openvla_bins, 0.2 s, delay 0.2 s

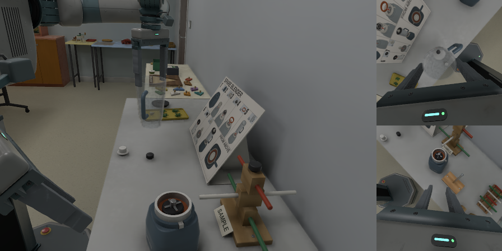R -172 127 363, 28 65 70, 73 32 -60, 44. L -128 -158 851, -6 91 42, -60 30 -74, 106. Base. Camera 550, 6 -91 -42

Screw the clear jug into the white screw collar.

128 128 128 128 128 128 88 140 146 90 129 112 121 200 128 128 128
